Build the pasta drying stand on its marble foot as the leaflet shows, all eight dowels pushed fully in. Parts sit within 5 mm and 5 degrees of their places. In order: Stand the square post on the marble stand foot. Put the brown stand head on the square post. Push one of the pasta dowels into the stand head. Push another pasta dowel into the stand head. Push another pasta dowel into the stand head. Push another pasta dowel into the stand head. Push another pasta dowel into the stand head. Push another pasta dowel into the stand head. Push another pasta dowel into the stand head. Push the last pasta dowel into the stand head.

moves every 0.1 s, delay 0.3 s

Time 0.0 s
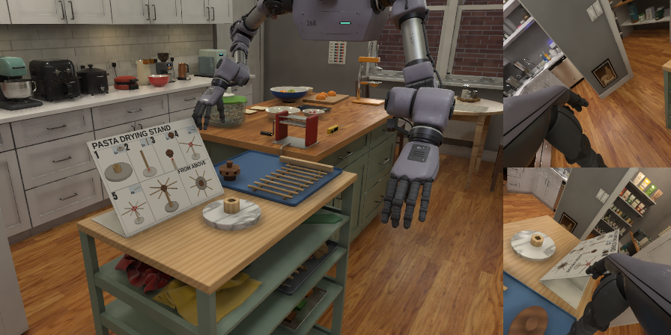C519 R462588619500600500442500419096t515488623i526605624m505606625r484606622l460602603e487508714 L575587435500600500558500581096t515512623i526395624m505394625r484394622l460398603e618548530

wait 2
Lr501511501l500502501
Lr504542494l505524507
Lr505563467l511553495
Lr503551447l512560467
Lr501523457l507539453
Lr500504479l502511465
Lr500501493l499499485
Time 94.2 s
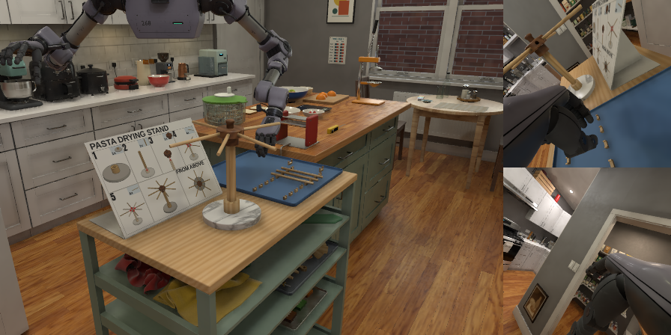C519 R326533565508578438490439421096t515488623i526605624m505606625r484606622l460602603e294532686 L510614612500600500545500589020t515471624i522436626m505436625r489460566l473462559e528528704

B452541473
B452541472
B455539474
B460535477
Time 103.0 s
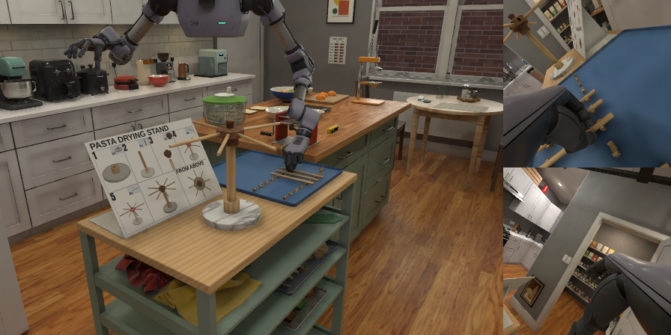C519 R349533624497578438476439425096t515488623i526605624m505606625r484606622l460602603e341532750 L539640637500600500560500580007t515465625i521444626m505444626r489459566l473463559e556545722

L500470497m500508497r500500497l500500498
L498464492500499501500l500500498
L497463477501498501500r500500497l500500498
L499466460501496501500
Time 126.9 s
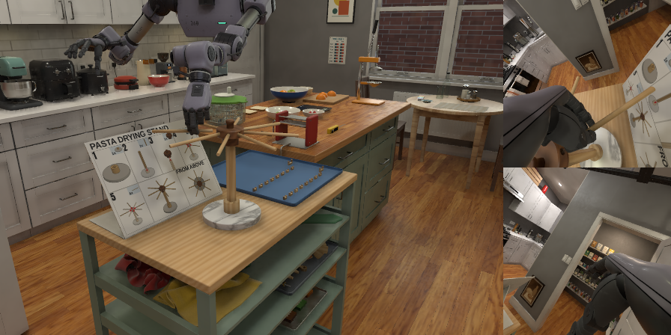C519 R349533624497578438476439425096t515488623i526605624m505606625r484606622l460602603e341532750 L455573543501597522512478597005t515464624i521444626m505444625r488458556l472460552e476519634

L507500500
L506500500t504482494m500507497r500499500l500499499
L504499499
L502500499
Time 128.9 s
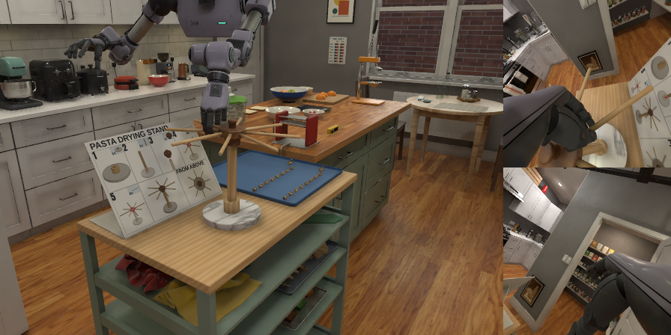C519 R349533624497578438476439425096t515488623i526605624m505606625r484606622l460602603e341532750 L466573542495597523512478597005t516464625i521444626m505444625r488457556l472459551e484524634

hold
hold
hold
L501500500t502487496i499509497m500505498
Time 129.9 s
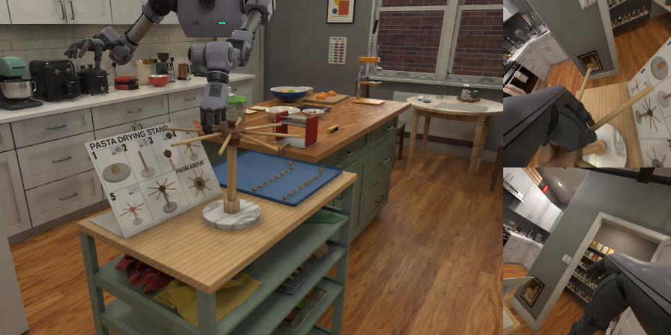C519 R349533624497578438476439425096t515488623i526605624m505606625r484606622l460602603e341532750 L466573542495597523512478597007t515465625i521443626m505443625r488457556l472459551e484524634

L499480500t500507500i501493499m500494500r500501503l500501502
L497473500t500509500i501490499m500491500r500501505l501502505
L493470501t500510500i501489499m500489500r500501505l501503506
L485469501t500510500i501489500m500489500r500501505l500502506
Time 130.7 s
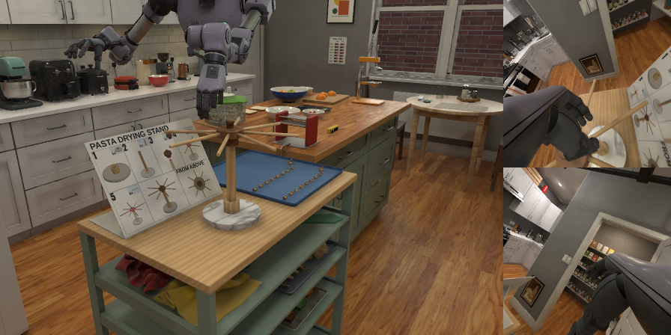C519 R349533624497578438476439425096t515488623i526605624m505606625r484606622l460602603e341532750 L463558542495597523512478597033t515477624i523429625m505429625r488458562l473463557e481521633

L487485501t500503500
L493492501
L496496500
hold
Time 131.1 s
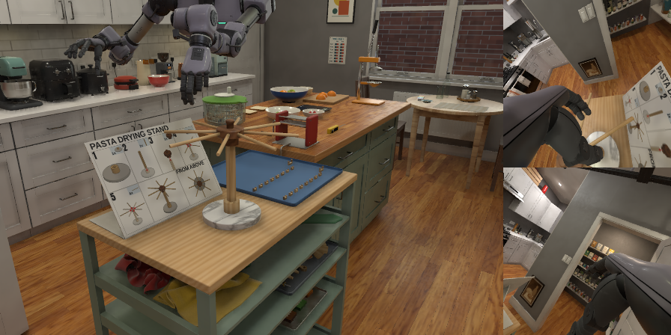C519 R349533624497578438476439425096t515488623i526605624m505606625r484606622l460602603e341532750 L454547543495597523512478597059t515490624i524417625m505416625r489459566l473463559e475515632

hold
L500500500
hold
hold
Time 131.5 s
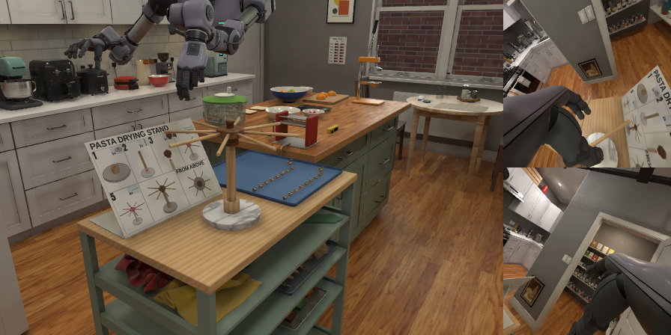C519 R349533624497578438476439425096t515488623i526605624m505606625r484606622l460602603e341532750 L452544543495597523512478597060t515491624i524416625m505416625r489459566l473463559e474513632

hold
hold
hold
hold
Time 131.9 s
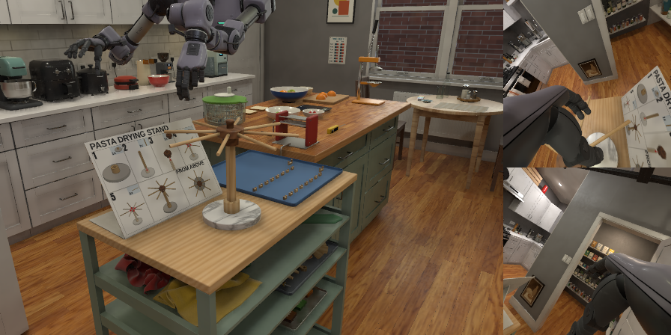C519 R349533624497578438476439425096t515488623i526605624m505606625r484606622l460602603e341532750 L452544543495597523512478597060t515491624i524416625m505416625r489459566l473463559e474513632

hold
hold
hold
hold
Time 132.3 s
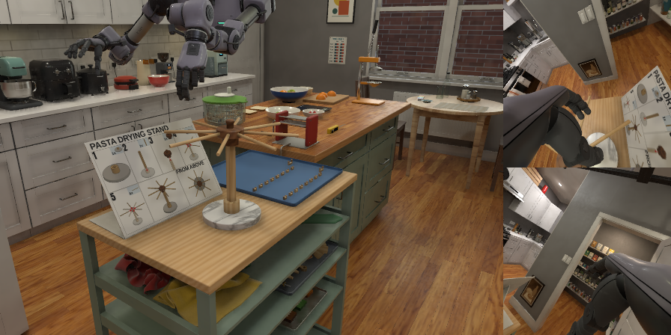C519 R349533624497578438476439425096t515488623i526605624m505606625r484606622l460602603e341532750 L452544543495597523512478597060t515491624i524416625m505416625r489459566l473463559e474513632

done
